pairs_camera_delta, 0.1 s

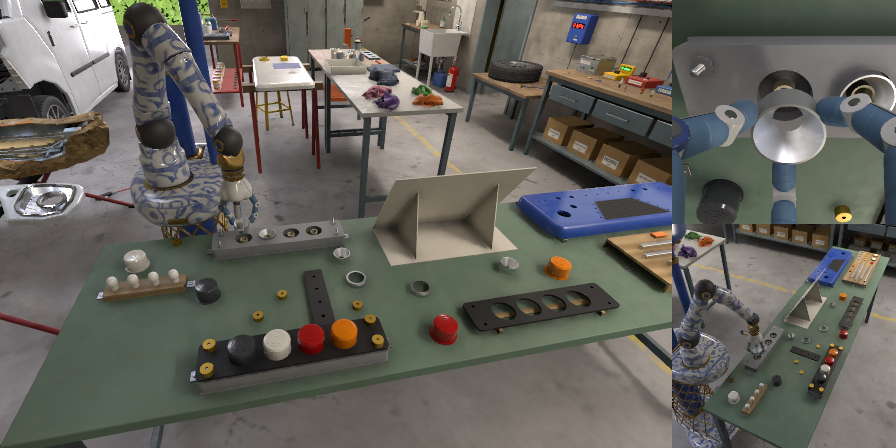R -281 -5 1065, -1 83 56, 95 19 -25, 44, tips 0 -27 146, 27 16 146, -27 16 146. Base. Camera 700, 1 -82 -57

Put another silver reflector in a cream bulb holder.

position x=-1 y=+6 z=+4 rotation rx=+0.1 ry=+0.0 rz=-0.1 grip=-15 thumb thumb_x=+0 thumb_y=+10 thumb_z=-4 index index_x=-15 index_y=-7 index_z=-5 middle middle_x=+13 middle_y=-7 middle_z=-5 | base forward=+0 left=+0 turn_left=+0.0
